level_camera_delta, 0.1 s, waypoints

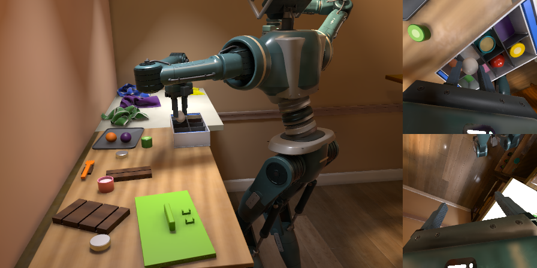R 336 172 1724, 0 100 0, -73 0 -69, 110. L -94 372 1370, 0 100 0, 70 0 72, 37. Base. Camera 1332, -1 32 95, 100 2 0

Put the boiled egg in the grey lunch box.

L500545500500500500499 B500500500
